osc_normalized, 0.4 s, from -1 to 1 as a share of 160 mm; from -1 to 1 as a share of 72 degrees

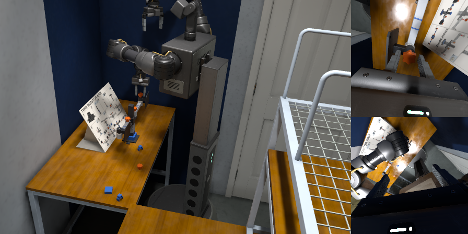R 330 -81 1481, 0 0 -100, -40 -92 0, 110. L 398 -71 1027, 0 0 -100, 95 30 0, 44. Base. Camera -619 1626 2013, 35 -79 -50, -89 -44 7

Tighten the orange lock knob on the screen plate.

[0.000, 0.000, 0.000, 0.000, 0.000, 0.000, -1.00, 0.000, 0.000, 0.000, 0.000, 0.000, 0.026, 0.96, 0.000, 0.000, 0.000]
